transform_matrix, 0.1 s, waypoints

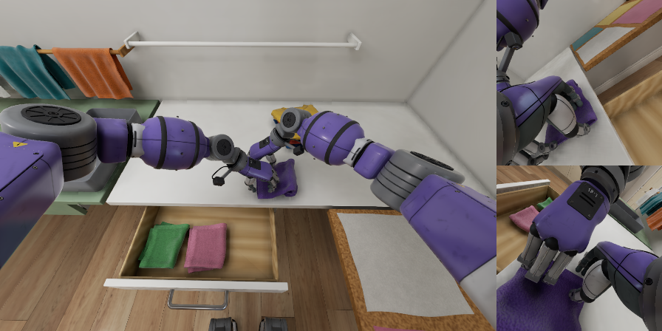R 539 -49 831, 0 -9 -100, 0 100 -9, 39, tips 15 20 125, 21 73 125, 4 74 126, -12 74 121. L 456 -47 831, 0 -12 -99, 0 99 -12, 38, tips 16 -20 124, 21 -73 125, 4 -74 125, -13 -74 121. Base. Head 0 52. Camera 141 0 1355, 62 0 -78, 0 -100 0
right matrix: -1.000 0.004 -0.004 0.539 0.004 0.996 -0.091 -0.049 0.004 -0.091 -0.996 0.831; gripper: 0.039; thumb: 0.015 0.020 0.125; index: 0.021 0.073 0.125; middle: 0.004 0.074 0.126; ring: -0.012 0.074 0.121
left matrix: -1.000 -0.002 0.001 0.456 -0.002 0.993 -0.117 -0.047 -0.001 -0.117 -0.993 0.831; gripper: 0.038; thumb: 0.016 -0.020 0.124; index: 0.021 -0.073 0.125; middle: 0.004 -0.074 0.125; ring: -0.013 -0.074 0.121
base: 0.000 0.000 0.000
head: 0.000 0.902

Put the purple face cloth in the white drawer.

right matrix: -1.000 0.004 -0.002 0.539 0.004 0.997 -0.075 -0.049 0.002 -0.075 -0.997 0.829; index: 0.021 0.074 0.125; middle: 0.004 0.074 0.125
left matrix: -1.000 -0.003 0.002 0.456 -0.003 0.994 -0.113 -0.047 -0.002 -0.113 -0.994 0.830; gripper: 0.039; thumb: 0.015 -0.020 0.124; index: 0.021 -0.074 0.125
head: 0.000 0.903
